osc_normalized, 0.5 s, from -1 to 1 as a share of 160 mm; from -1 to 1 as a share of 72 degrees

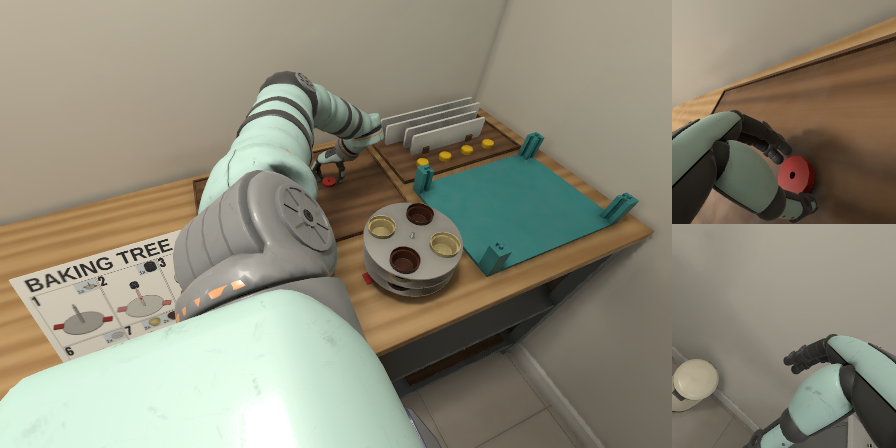R 401 -541 383, 0 0 -100, 100 0 0, 81, tips 13 -10 103, 18 89 104, 3 90 105. L 267 712 29, 0 0 -100, 79 -62 0, 43, tips 13 -12 105, 18 -67 105, 4 -67 105. Base. Head 67 48. Camera 34 73 613, 24 61 -75, 92 -39 -2

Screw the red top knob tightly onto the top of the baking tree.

[0.003, 0.000, -0.001, 0.000, 0.000, 0.000, -1.00, 0.000, 0.000, 0.000, 0.000, 0.000, 0.000, 0.000, 0.000, 0.000, 0.006, -0.002, -0.028, 0.000, 0.000, 0.000, 0.33, 0.001, -0.029, 0.000, 0.000, 0.044, 0.000, 0.000, 0.044, 0.000, 0.000, 0.000, 0.000, 0.000, 0.000]
